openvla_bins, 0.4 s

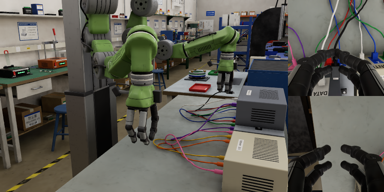R -3 112 743, 1 97 25, 41 -23 88, 18, tips 19 -17 146, 18 17 147, -18 17 147, -18 -17 147. L 389 -30 1299, 1 96 27, 51 -23 83, 0, tips 19 2 147, 18 -7 146, -18 -14 146, -18 13 146. Base. Camera 487, -2 -97 -25

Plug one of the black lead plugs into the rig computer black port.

128 128 128 128 128 128 37 128 128 128 128 128 128 128 128 128 128 128 128 92 145 66 128 122 127 0 128 128 128 128 128 128 128 128 128 128 128 128 128 128 128
